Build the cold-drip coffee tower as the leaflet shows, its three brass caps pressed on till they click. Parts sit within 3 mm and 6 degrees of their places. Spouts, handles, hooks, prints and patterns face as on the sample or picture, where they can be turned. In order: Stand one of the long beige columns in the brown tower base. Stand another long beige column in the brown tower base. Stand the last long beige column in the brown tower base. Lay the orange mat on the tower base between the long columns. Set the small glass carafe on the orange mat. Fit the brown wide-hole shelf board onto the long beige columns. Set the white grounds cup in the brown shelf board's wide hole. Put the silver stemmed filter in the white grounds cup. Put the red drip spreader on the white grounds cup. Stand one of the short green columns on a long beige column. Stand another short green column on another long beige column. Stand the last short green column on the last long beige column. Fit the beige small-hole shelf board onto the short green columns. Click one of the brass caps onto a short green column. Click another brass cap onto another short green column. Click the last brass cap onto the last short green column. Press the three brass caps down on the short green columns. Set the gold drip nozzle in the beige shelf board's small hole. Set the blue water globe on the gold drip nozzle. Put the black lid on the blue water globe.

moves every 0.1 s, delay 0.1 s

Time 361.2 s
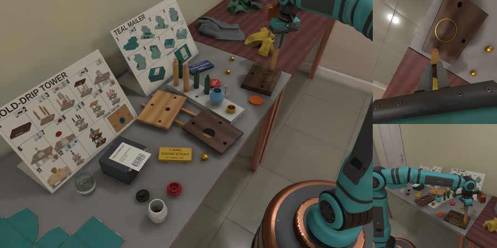C545 R600669534499600502403499478010

hold
hold
hold
hold
hold
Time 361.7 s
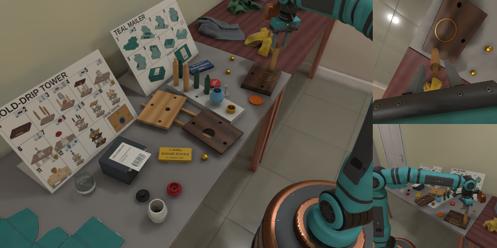C545 R600669534499600502403499478040

R501496498
R501490498
R500482498
R500473499
R495468497
R487467494
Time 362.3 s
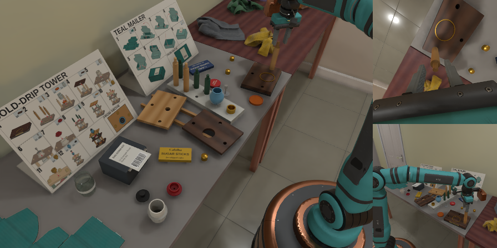C545 R599662534499600502403499478040

R474469489500500500504
R459472483
R446475478
R438480475
R435487473
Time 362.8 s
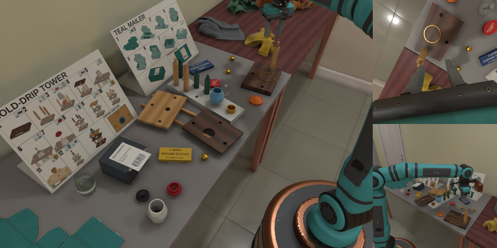C545 R586652529499600502403500478044

R433494473499500500500
R433500472
R432504472
R432505472
R432505472
